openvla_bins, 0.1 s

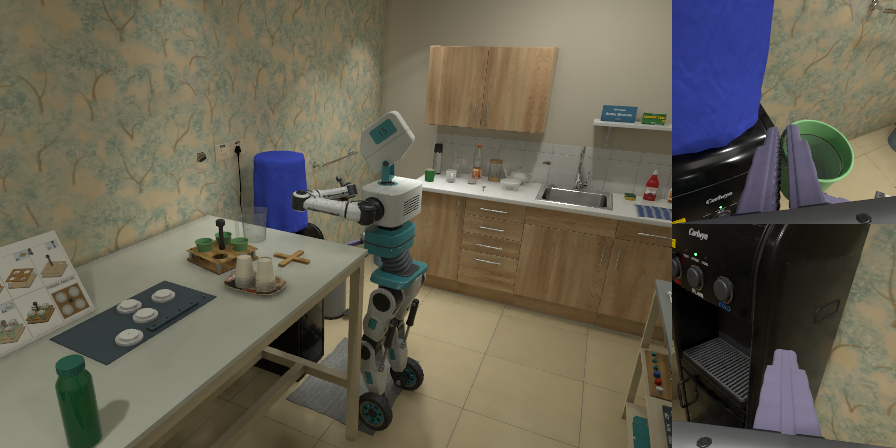R 51 138 2980, -96 29 -3, -13 -34 93, 0. L -33 -130 2668, -42 15 90, 76 -49 43, 8. Base. Camera 1920, 2 -94 -34

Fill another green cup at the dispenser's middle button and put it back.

128 128 128 128 128 128 1 123 115 117 129 129 128 0 128 128 128
